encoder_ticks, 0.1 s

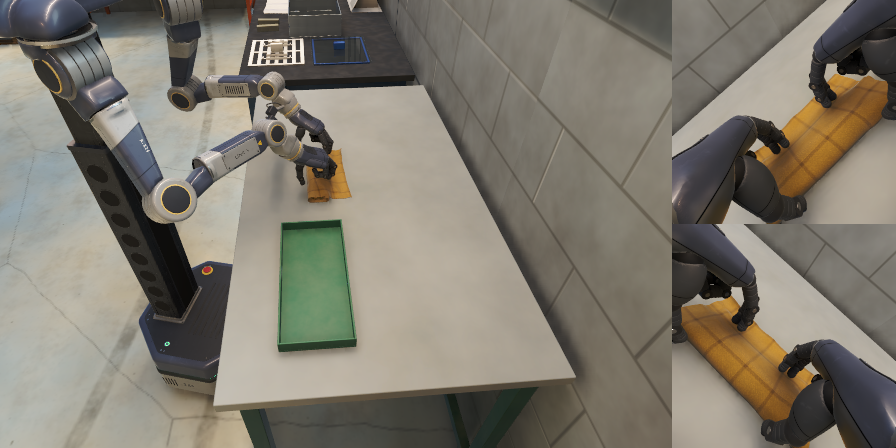R joints 17 34 -80 84 16 -53 37, 457 88 897, -1 12 -99, 84 53 6, 63, tips 15 8 124, 24 85 125, 7 86 125, -10 40 66, -22 39 60. L joints -42 -16 42 109 14 -56 5, 422 210 897, 6 -11 -99, -100 0 -6, 62, tips 15 -8 124, 23 -86 126, 6 -85 125, -10 -40 66, -21 -39 60. Torso joints 703. Base. Camera 710 -865 1630, -14 72 -68, 98 19 -1
2245,2440,1137,3005,2235,1443,2465,63,15,8,124,24,85,125,7,86,125,-10,40,66,-22,39,60,1565,1863,2523,3290,2208,1414,2099,62,15,-8,124,23,-86,126,6,-85,125,-10,-40,66,-21,-39,60,703,0,0,2048

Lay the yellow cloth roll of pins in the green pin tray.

2246,2424,1133,2978,2222,1474,2461,62,15,8,124,24,85,125,6,86,125,-10,41,66,-21,39,59,1567,1855,2510,3257,2207,1454,2102,63,15,-8,125,24,-86,125,6,-85,125,-10,-40,66,-21,-39,59,703,0,0,2048
